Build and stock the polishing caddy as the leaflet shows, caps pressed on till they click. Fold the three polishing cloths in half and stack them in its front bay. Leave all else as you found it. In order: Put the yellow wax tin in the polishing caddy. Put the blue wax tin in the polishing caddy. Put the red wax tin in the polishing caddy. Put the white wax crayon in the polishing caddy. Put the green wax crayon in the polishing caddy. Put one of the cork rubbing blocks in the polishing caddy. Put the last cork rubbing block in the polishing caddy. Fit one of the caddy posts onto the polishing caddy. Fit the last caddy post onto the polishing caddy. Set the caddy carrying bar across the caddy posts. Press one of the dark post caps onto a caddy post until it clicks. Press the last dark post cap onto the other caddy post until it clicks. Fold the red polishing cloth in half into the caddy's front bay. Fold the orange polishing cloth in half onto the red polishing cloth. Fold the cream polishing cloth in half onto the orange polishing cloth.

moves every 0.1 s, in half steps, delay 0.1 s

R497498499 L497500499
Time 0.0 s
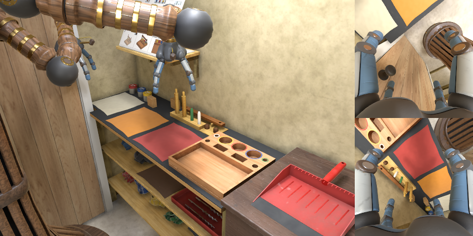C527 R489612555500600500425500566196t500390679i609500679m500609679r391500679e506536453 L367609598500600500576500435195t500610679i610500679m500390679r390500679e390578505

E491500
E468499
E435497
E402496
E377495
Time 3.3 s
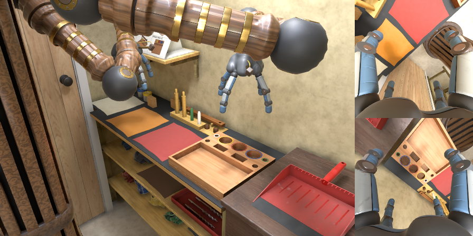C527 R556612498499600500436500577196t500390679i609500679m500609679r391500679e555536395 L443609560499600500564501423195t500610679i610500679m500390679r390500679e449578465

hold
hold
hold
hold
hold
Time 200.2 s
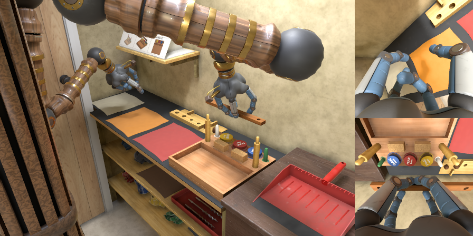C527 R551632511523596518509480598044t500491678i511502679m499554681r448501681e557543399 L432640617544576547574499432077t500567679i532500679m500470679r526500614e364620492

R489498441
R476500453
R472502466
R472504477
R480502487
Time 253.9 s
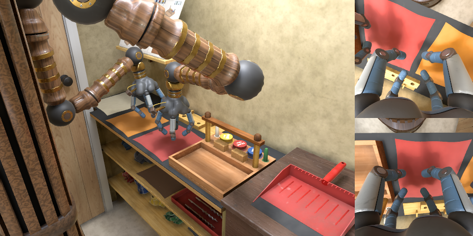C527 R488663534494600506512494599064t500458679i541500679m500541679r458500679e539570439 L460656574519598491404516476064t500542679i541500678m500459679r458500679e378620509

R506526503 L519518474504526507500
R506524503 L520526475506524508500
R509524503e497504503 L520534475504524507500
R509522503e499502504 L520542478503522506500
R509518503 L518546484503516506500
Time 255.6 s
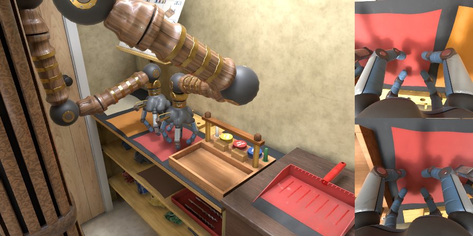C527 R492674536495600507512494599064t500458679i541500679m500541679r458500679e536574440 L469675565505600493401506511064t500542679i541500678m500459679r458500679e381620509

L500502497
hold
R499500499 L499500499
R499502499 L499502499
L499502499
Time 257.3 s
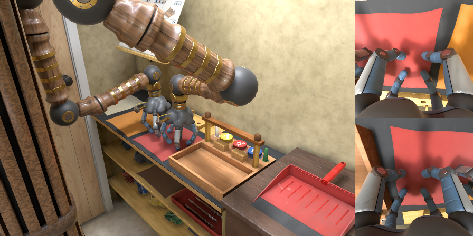C527 R492676536495600507512494599064t500458679i541500679m500541679r458500679e536575440 L469677565505600493401506512064t500542679i541500678m500459679r458500679e381620509

R500506500 L501504499
L500504500
R500502497 L500502500
R500502497 L500502500
R499502499 L500502500
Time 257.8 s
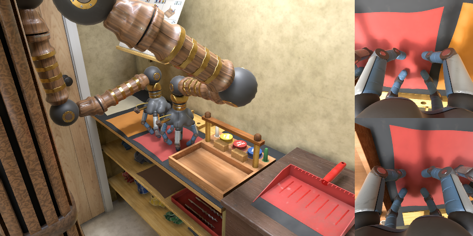C527 R492677536495600507512494599064t500458679i541500679m500541679r458500679e535575440 L469678565505600493401506512064t500542679i541500678m500459679r458500679e381620509

hold
R499500499 L500502500
hold
R499502499 L500504500
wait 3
Rt500504500i496500500m500496500r503500500 Lt500497500i498500500m500503500r502500500
R500502497t500505500i495500500m500495500r505500500 L497502500501500496500t500496500i496500500m500504500r504500500
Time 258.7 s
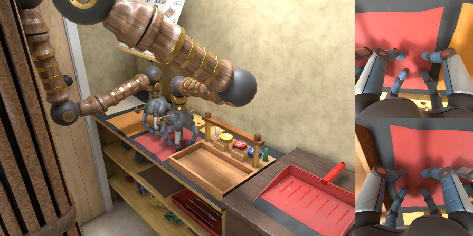C527 R492678536495600507512494599064t500458679i541500679m500541679r458500679e535576440 L469678565505600493401505511064t500542679i541500678m500459679r458500678e382620509

Rt500505500i495500500m500494500 L496502502m500504500
R501502496t500505500i495500500m500494500r505500500 L497504503t500501500i496500500m500505500r504500500
R500502494t500505500i495500500m500494500r505499500 L497504503t500502500i496500500m500504500r504500500
R501502496t500505500i495500500m500494500r505499500 L497504503i496500500m500505500r504500500
R503502497t500505500i494500500m500494500r505499500 L496504504501500499500i496500500m500505500r504500500
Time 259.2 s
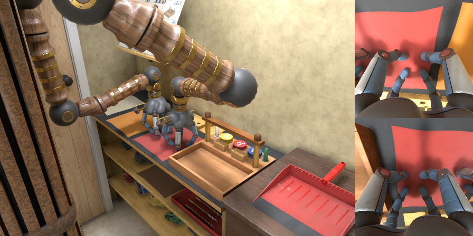C527 R492678535495600506512494599048t500465679i534500679m500533679r464500679e535576440 L469678566506600494401506511055t500539678i536500678m500465679r463500679e381620509

R503502497t500506500i494500500m500494500r505500500 L494504503i496500500m500505500r505500500
R504502496t500506500i494500500m500494500r505500500 L493504504i496500500m500505500r505500500
R504502496t500506500i494500500m500494500r505500500 L493504504i496500500m500505500r505501500
R504502496t500506500i494500500m500494500r505499500 L493506505i496500500m500505500r505501500
Rt500506500i494500500m500494500r505499500 Li496500500m500505500r505501500
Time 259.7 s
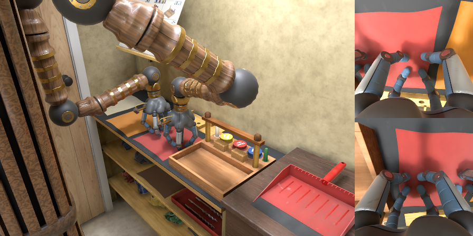C527 R493678534494600506512494599032t500473679i526500679m500525679r470501679e536576439 L468678567506600494401507511047t500539678i530500678m500472679r468499679e381620509

R503504497t500506500i494500500m500494500r505499500 L492506503i496500500m500505500r506502500
R504504496t500506499i494500499m500493499r506499499 L492506503i496500500m500505500r506502500
R506504497t500506499i494500499m500493499r506499499 L492506503i496500500m500505500r506502499
R506502497t500506500i494500500m500494500r505499500 L490506502i496500500m500505500r507503499
R506502497i495500500m500494500r505499500 L490506502i495500500m500505499r506503499
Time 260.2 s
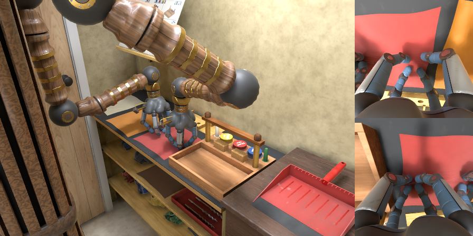C527 R494678533494600506512495599015t500481679i517500679m500516679r478501679e536576438 L468678568507600495401507511040t500538677i525500679m500479679r473497679e381620509

R504504496t500505500i495500500m500494500r504499501 L490506505i495500500m500506500r505502500
R504504496501500499500t500506499i494500499m500493499r505499500 L490506505i495500500m500505500r505502500
R504504496t500506499i493500499m500496498r505499499 L490506505i495500500m500505500r505502500
R504506496t500506500i497501499m500497498r506499500 L490506505i495500500m500506500r505502500
R505506494t500506499r506499499 L490506505i495500500m500506500r505502500
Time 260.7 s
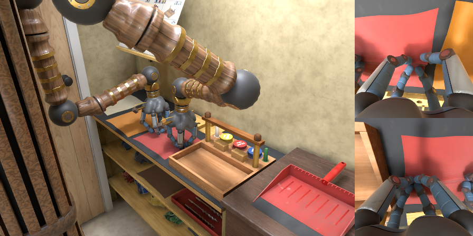C527 R494678533494600507512494599006t500488679i514500681m500513681r484501679e536576436 L467678568506600494401507511031t500536677i518500679m500486679r481498679e380620509

R507506493t500505499r506499499 Li494500499m500506499r505502500
Rt500501499r507498499 L492508503i493500499m499502499r505502500
R504504496t500507496i489499494m500489494r509497495 Li492500499r506502500
Rt500514492i479499488m499479488r518497489 L493508502i497500498r506502499
Rt500520487i470500480m500470480r526497481 L493508502m500501499r507502499
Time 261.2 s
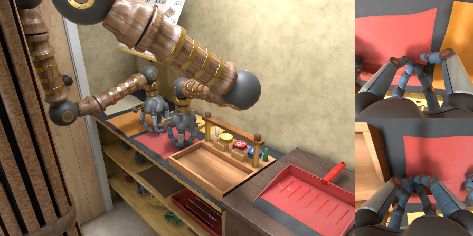C527 R495678532495600507512493599003t500490680i513500680m500513680r487503680e537576436 L466678569507600494401507511030t500538677i516499681m500488680r486498680e380620509

Rt500520487i470500480m500470480r527496481 Lr508502498
R501504499r526496482 L494506500r508502499
Rt500519488i472500481 Lr509502500
Lr509502499
Lt500497499i492501496m498508496r510502495
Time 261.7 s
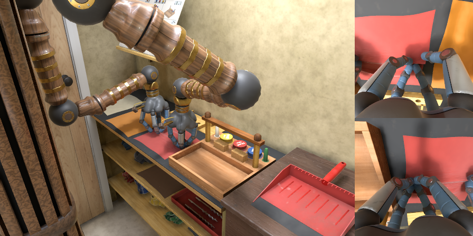C527 R495678532495600507512494599001t500492679i511500679m499512680r488504679e537576436 L466677570507600495401507511034t500540678i516499680m502487680r491498682e381620509

Lt500489496i483501490m497518489r518502486
Lt500483494i475500484m497527483r527502479
Lt500485494i473499483m498528482r528500479
Lm498526483r528498482
Lt500494498i473495483m497525484r529497484
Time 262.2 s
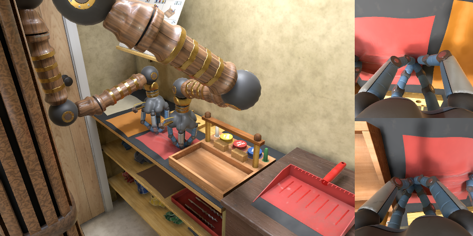C527 R495678532495600507512493599001t500492679i511500679m499512680r488504679e537576436 L466678569507600494401507511014t500526673i513505678m504493677r495503678e380621509

Lr530497484
Li473495483r530496483
Lt500493497i473494483m495525483r531496481
hold
L496508496
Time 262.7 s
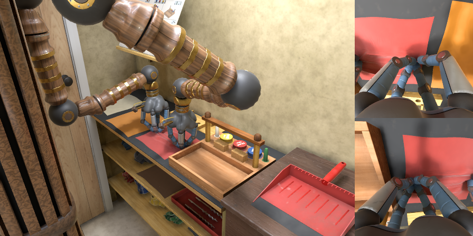C527 R495678532495600507512493599001t500492679i511500679m499512680r488504679e537576436 L466677570507600494401507511014t500526674i510507677m506493678r498504680e381620509

R501502496 Lt500492496i474493483m494527482r530496480
L494508497
R501502499 Lr531496480
R501500499 Li473493483
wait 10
L496508499
R501498496 L496506499
R501494496 L494502497
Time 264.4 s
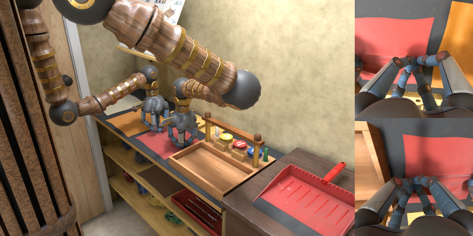C527 R495678532495600507512494599001t500492679i511500679m499512680r488504679e537576436 L466677569507600494401507511012t500525674i510507678m506493678r497504680e381620509

R501492499 L494498497
R501488499 L496494499
R500484497 L496490499
R500482497 L496484499
R500480497 L496482499t500495498m494527482
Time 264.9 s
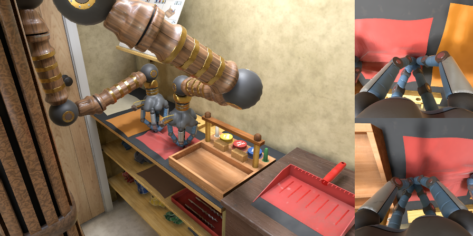C527 R495675532495600507512494599001t500492679i511500679m499512680r488504679e538575435 L466675569507600494401507511010t500523673i510507678m506494678r497504680e381621509

R500482497 L497484500
L499490501
Li472492482m494528482
Lm494529482
Lt500494497
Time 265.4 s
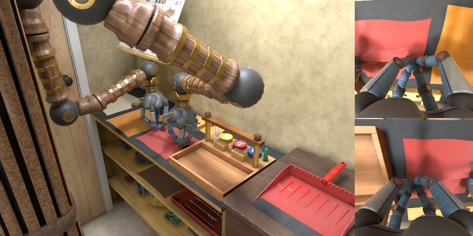C527 R495672532495600507512494599001t500492679i511500679m499512680r488504679e538574435 L466672569506600494401507511010t500523674i510508678m506494679r497504680e381620509

R500496497 L496496499m494529482
R500488497501500499500 L496488499501500499500
R500478497504500496500 L496478499504500496500m494529481
R498468496504500493500 L494470497505500494500
R497460494504502493500e513482498 L493460496505500494500
